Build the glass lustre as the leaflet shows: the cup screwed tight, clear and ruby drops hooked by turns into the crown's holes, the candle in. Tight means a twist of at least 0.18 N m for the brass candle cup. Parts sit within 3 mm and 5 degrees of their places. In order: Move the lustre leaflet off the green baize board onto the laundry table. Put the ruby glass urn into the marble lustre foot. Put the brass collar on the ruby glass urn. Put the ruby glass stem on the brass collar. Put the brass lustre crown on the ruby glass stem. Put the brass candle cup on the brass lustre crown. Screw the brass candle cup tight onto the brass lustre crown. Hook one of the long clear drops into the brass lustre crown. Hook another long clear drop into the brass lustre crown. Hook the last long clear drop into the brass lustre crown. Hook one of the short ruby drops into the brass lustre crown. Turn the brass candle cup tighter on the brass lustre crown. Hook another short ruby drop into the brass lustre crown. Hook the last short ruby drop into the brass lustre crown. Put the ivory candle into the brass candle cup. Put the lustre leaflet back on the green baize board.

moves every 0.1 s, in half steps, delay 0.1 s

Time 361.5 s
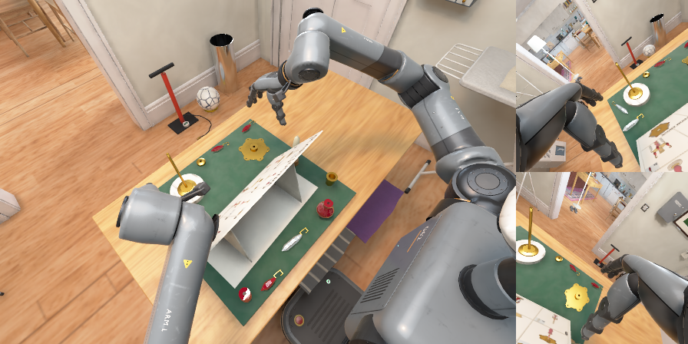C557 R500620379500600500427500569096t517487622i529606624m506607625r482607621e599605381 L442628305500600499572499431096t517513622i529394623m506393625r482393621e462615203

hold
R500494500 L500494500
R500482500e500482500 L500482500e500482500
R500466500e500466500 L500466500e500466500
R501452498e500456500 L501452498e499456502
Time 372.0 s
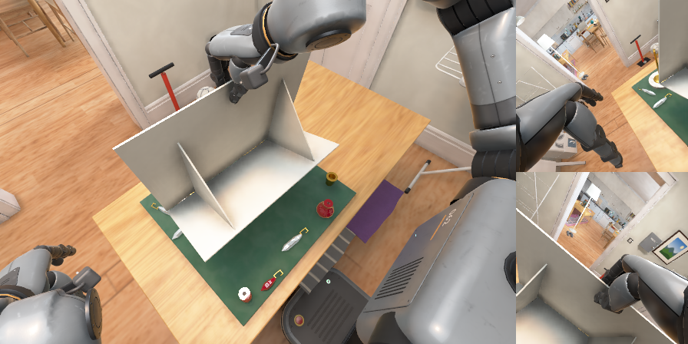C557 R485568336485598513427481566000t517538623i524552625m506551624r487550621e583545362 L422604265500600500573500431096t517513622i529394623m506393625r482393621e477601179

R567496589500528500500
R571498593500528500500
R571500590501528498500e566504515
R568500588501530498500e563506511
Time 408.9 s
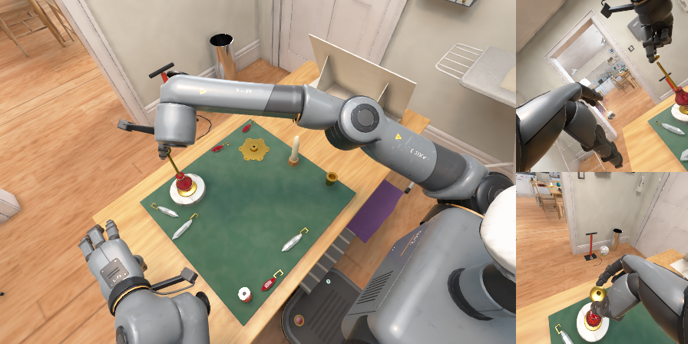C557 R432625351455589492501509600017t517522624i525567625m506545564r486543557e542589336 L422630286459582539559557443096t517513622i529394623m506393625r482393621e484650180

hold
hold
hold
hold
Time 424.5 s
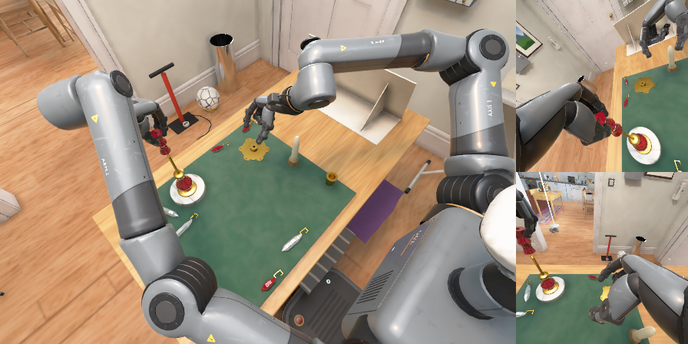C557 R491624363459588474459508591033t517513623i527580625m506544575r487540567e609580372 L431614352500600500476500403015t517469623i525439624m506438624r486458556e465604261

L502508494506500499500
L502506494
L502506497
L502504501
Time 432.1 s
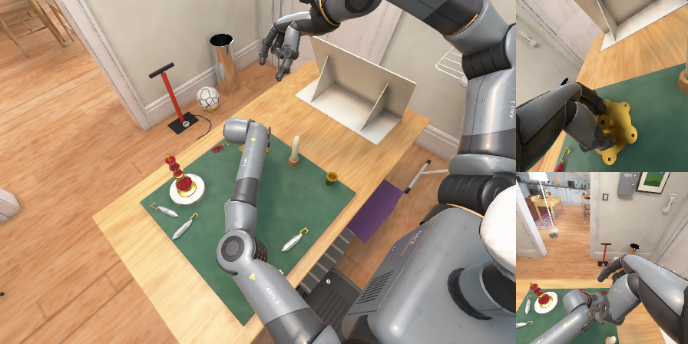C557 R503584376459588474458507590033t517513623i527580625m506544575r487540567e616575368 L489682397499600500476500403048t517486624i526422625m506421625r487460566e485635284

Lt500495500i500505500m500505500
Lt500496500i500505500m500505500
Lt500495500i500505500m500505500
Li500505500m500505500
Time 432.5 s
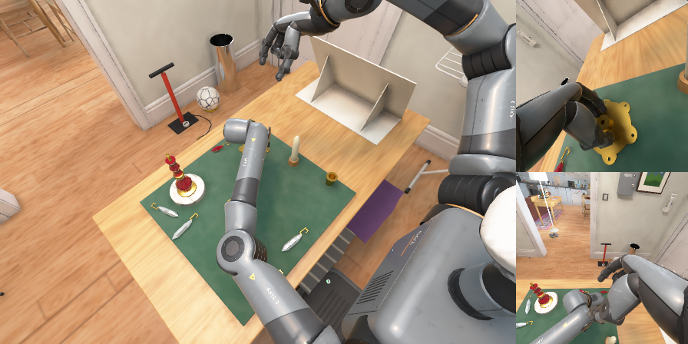C557 R503584376459588474458507590033t517513623i527580625m506544575r487540567e616575368 L489682396499600500476500403038t516482624i526428625m506428625r487460566e485635284

Lt500495500i500505500m500505500
Lt501494500i500505500m500505500
Lt501494500i500505500m500505500
Lt500494500i500505500m500505500
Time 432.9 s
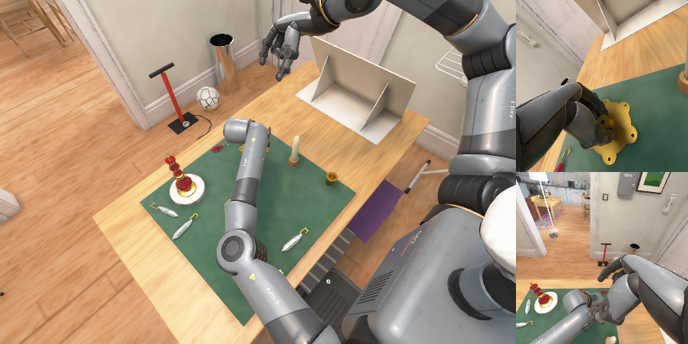C557 R503584376459588474458507590033t517513623i527580625m506544575r487540567e616575368 L489682396499600500476500403027t516478624i525434625m506434625r487460566e485635284

Lt500497499i500501499m500501499
Lt501491498i500503499m500503499r500499499
Lt502485496i500506498m500505497r500500497
Lt502481495i499508498m500507497
Lt502483496r500500497
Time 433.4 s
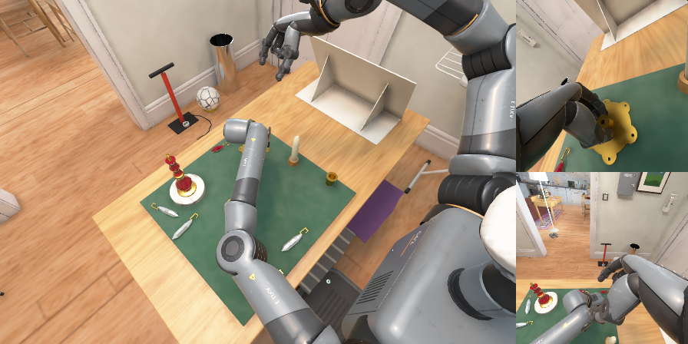C557 R503584376459588474458507590033t517513623i527580625m506544575r487540567e616575368 L489682396499600500476500403023t516476624i525436625m506437624r487460564e485635284

Lt502483496i499509498r500500497
Lr500500497
Lr500500497
L499498502
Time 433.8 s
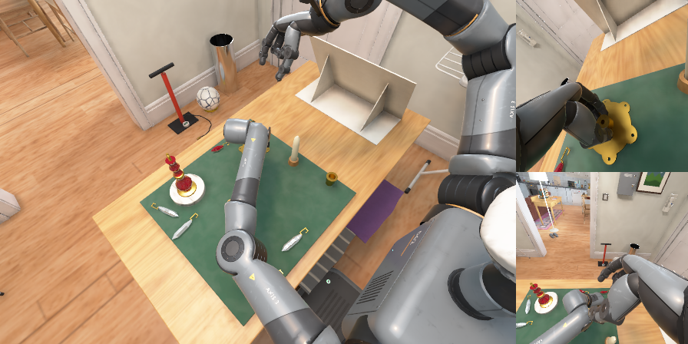C557 R503584376459588474458507590033t517513623i527580625m506544575r487540567e616575368 L489682396499600500476500403023t516475624i525436625m506437624r487460561e485635284

L499484502r500499497
L497462498
L482434484500500500500
L466412468497500500500m500507497r500499499
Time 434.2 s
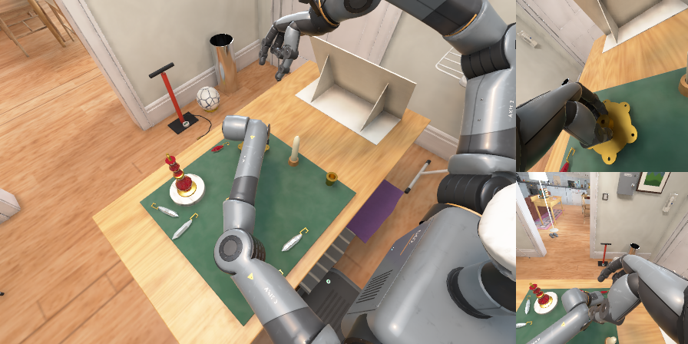C557 R503584376459588474458508590033t517513623i527580625m506544575r487540567e616575368 L488677396499600500476500403023t516475624i525436625m506437624r487459557e485633284

L451396455496500499500
L440388447493498500500
L436388445493498500500e466444476
L435386446493498500500e473438476
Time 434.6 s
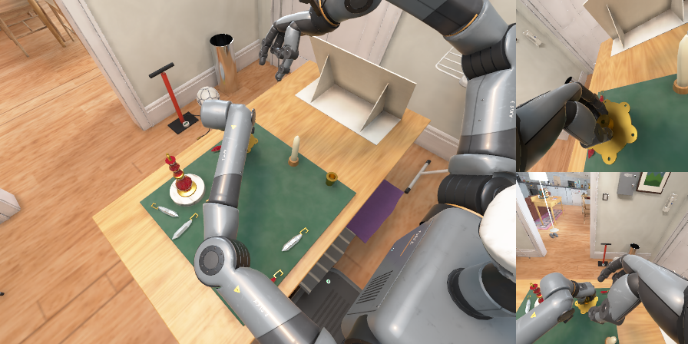C557 R503584376459588474458508590033t517513623i527580625m506544575r487540567e616575368 L477656386499600496477496403022t517475624i525436625m506437624r487458557e477626278

L432386447493498500500e483440483
L430388447493498500500e491434489
L425392447493498500500
L419398445496498499500
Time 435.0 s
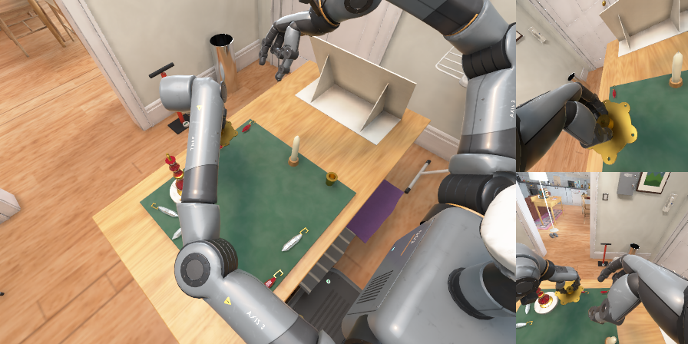C557 R503584376459588474458508590033t517513623i527580625m506544575r487540567e617575368 L461632375499600491479491403022t517475624i525436625m506437624r487458557e472613274

L411426439501496498500
L401458429506494499500
L407498427509496501500
L423522428512498501500
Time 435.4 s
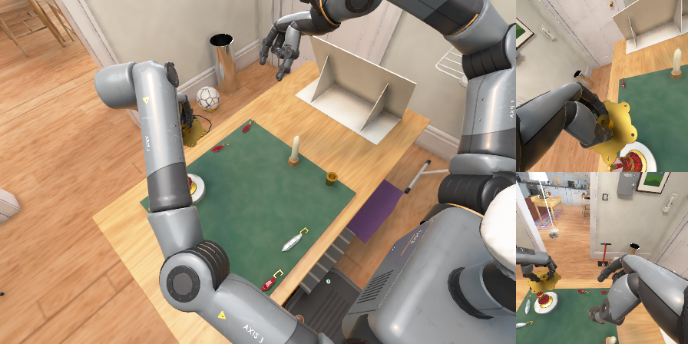C557 R504584376459587474458507590033t517513623i527580625m506544575r487540567e616575368 L442619362500600494482494402022t517475624i525436625m506437624r487458557e470605269

L448528446510498500500
L470518464507498500500
L489506485e491502479
L499500494
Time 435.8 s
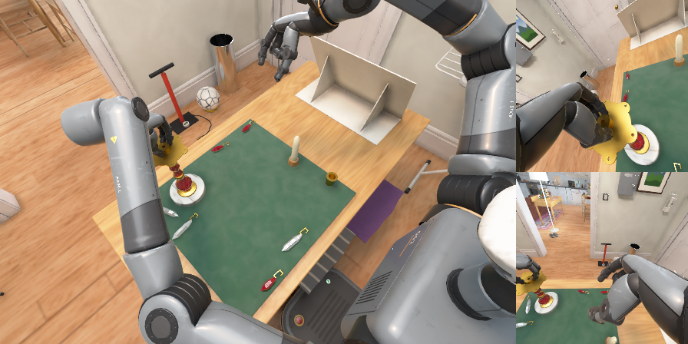C557 R503584376459588474458508590033t517513623i527580625m506544575r487540567e616575368 L431625351500600500483500401022t517475624i525436625m506437624r487458557e462612256

hold
hold
hold
hold
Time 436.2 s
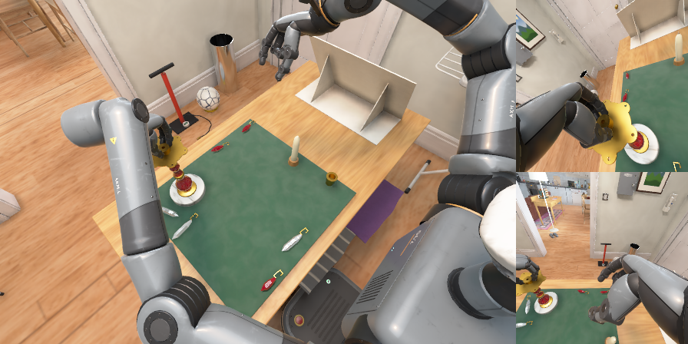C557 R503584376459588474458508590033t517513623i527580625m506544575r487540567e616575368 L431625351500600500483500401022t517475624i525436625m506437624r487458557e462611255

hold
hold
hold
L501496498
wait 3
L501500498
L501504498500500497500
L501506498501500496500
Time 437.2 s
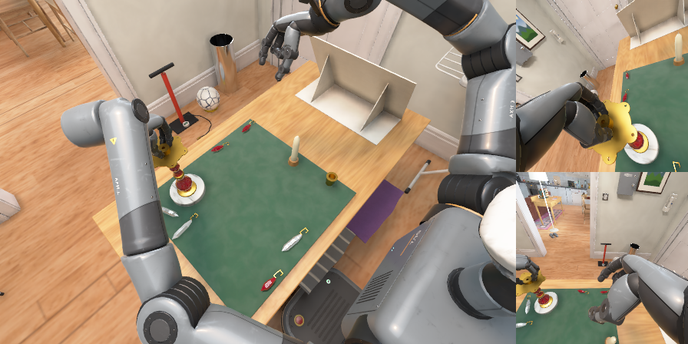C557 R503584376459588474458508590033t517513623i527580625m506544575r487540567e616575368 L431625351500600500483500401022t517475624i525436625m506437624r487458557e462611255

L501504498
L501502498
L501502498
L503502500
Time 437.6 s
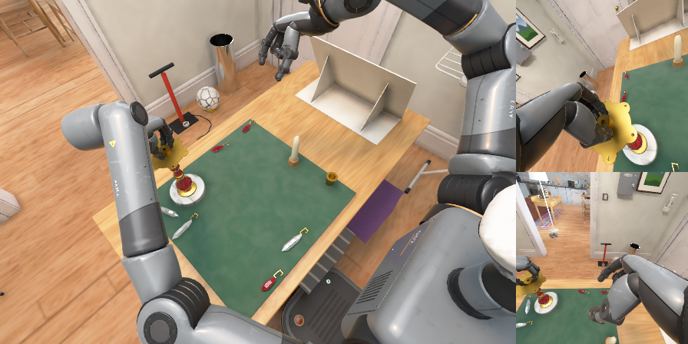C557 R503584376459588474458508590033t517513623i527580625m506544575r487540567e616575368 L431627351502600500483501401022t517475624i525436625m506437624r487458557e462612255

L500502500
L500504500
L501506498
L501504498t501484496i499510497m500506498r500499500
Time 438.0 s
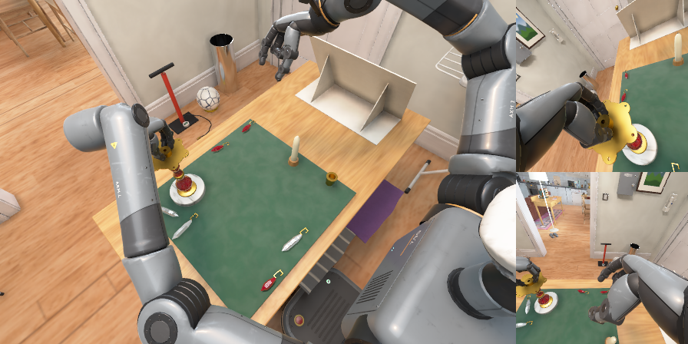C557 R503584376459588474458508590033t517513623i527580625m506544575r487540567e616575368 L431628351502600500483501401022t517475624i525436625m506437624r487458557e462613254

L501500498
hold
hold
L501508498
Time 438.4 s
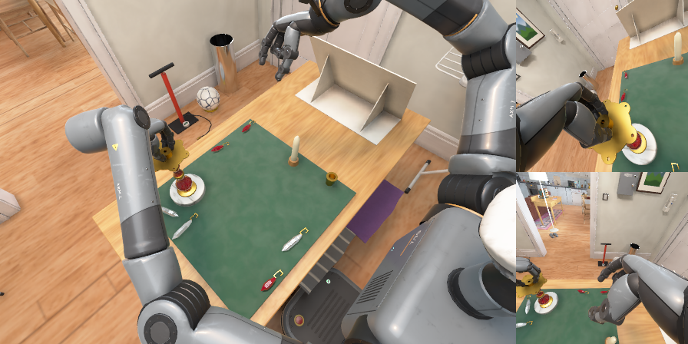C557 R503584376459588474458508590033t517513623i527580625m506544575r487540567e616575368 L431629351502600500483501401023t516475624i525436625m506436625r486457557e461614254

L501520498
L500522500
L500516500
L501512498
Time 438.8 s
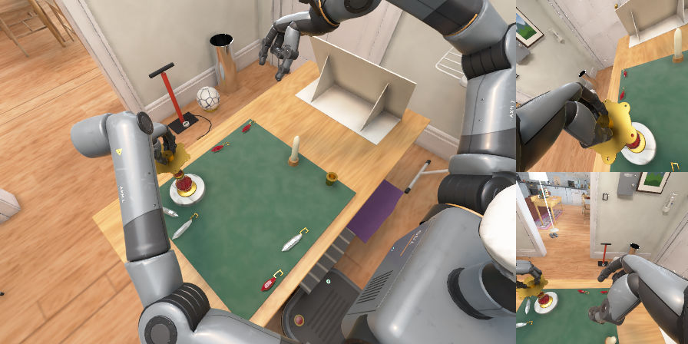C557 R503584376459588474458508590033t517513623i527580625m506544575r487540567e616575368 L431633351502600500483501401023t516475624i525436625m506436625r486457557e461616253

L501510498t502488497i499508497m500505498
Lt501496499i500503499m500502499
L500500500t500501500i500499500m500499500
Lt500501500i500499500
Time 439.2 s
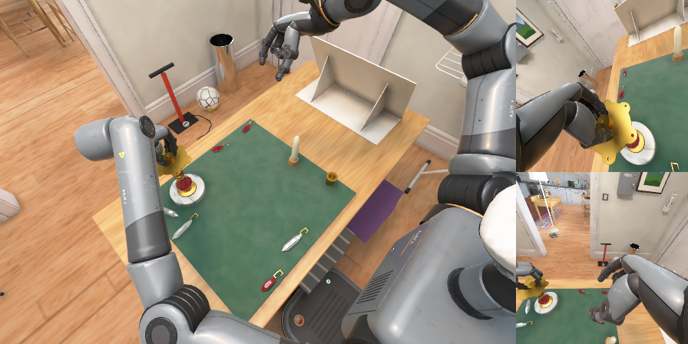C557 R503584376459588474458507590033t517513623i527580625m506544575r487540567e616575368 L431635351502600500483501401025t516476624i525435625m506436625r486457557e461617253

Lt500501500i500498500m500498500
Lt500502500i500498500m500497500
Lt500505500i501493500m500492500r500501501
Lt500508500i501490500m500490500r500501505
L503500500r500502506
Lt501502500r500502506
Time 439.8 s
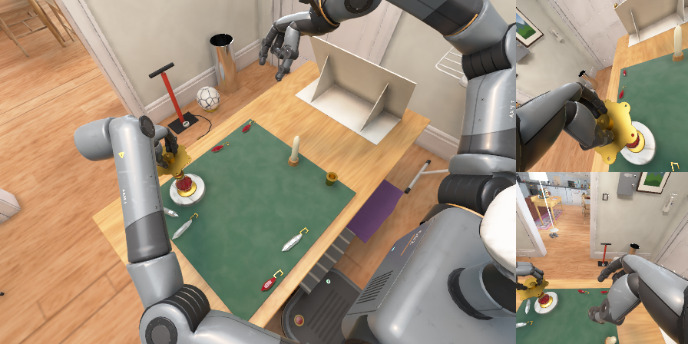C557 R503584376459588474458507590033t517513623i527580625m506544575r487540567e616575368 L431635351502600500483501401038t516482624i526428625m506428625r487458558e461617253

Lt501499500r500501505
hold
Lr500500502
Lt500499500
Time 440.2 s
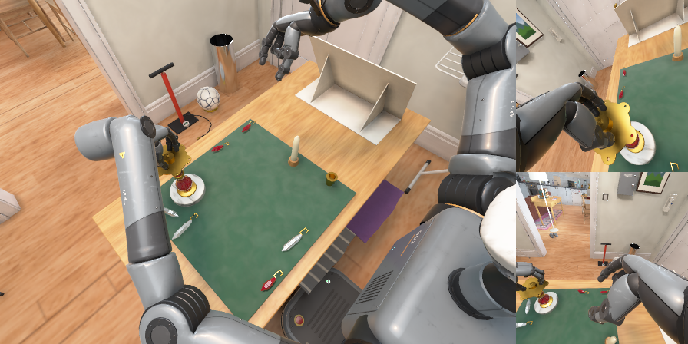C557 R503584376459588474458507590033t517513623i527580625m506544575r487540567e616575368 L432635351502600500483501401044t517483624i526423625m506424625r487460566e461617253

Lr500500501
hold
hold
hold
L500500500
hold
L499502502
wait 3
L498484499t500503500i500498500m500497500
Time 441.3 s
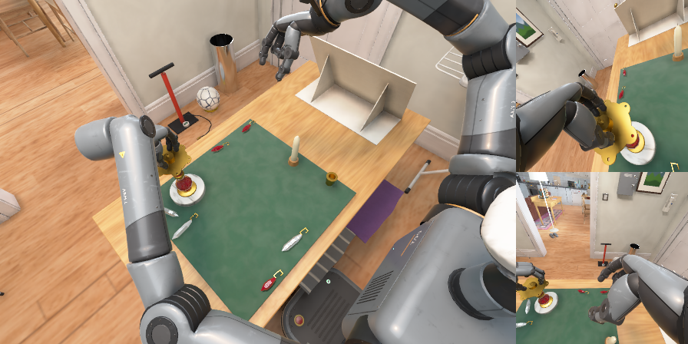C557 R503584376459588474458507590033t517513623i527580625m506544575r487540567e616575368 L432635351502600500483501401043t517483624i526423625m506424625r487460567e461617253

L501468498
L508454499t500507500i501494500m500494500
L524454500500502500500t500505500
L564474504502504501500
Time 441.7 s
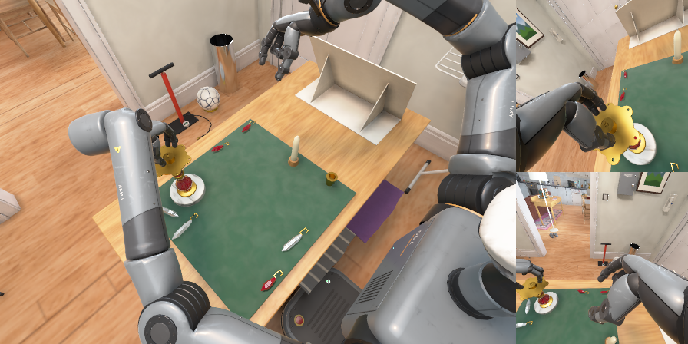C557 R503584376459588474458508590033t517513623i527580625m506544575r487540567e616575368 L432629351502600500483501401050t517486624i526421625m506420625r487460567e461614254

L601504506502506501500
L623522507500506500500e491528471
L629524509498508499500e496522482
L633528509500508500500e499524492
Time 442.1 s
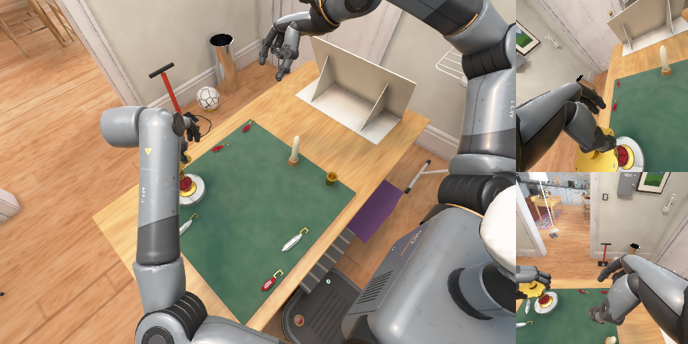C557 R503584376459588474458508590033t517513623i527580625m506544575r487540567e616575368 L451628352501600501479501402056t517489624i527417625m506417625r487460567e460617249

L633530509500508500500e501524498
L633532509500508500500e505522511
L631534510500508497500e506516516
L629536509500508497500e508516523
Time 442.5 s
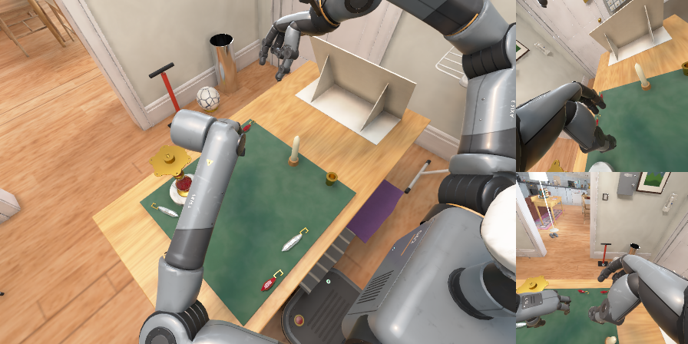C557 R503584376459588474458508590033t517513623i527580625m506544575r487540567e617575368 L480634354500600501474501404056t517489624i527417625m506417625r487460567e460622249

L629540509500508500500e513520534
L627544507500508500500
L625548508500506500500
L625552508500506500500
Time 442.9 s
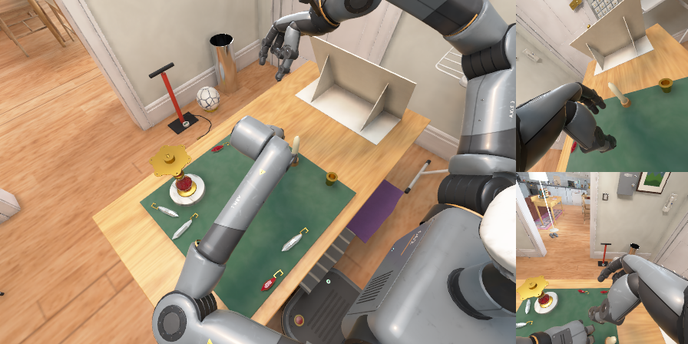C557 R503584376459588474458508590033t517513623i527580625m506544575r487540567e616575368 L508643355501600500468500405056t517489624i527417625m506417625r487460567e463626256

L622556508500508500500
L620562507500508500500
L616564506502506501500
L606560507503506500500
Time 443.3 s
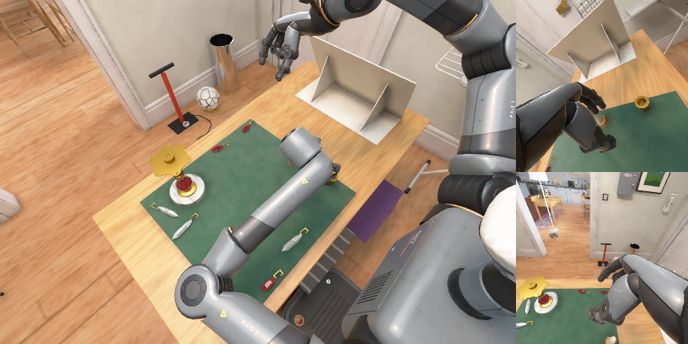C557 R503584376459588474458507590033t517513623i527580625m506544575r487540567e616575368 L534655357500600500464500407056t517489624i527417625m506417625r487460567e469632267

L587552506501506498500
L564540504
L540526502500502500500
L517514500
